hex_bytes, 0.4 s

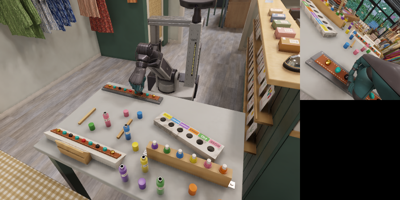R -78 551 769, 0 100 0, -43 0 -90, 0, tips 16 42 103, 20 51 102, 7 33 70, -8 29 64, -17 30 57. Base. Camera 581, -3 62 78, 100 5 0

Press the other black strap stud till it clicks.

80C7FE8CE800800800FF28057EC81280081580D8018008317F77FE81E80280C820800800800
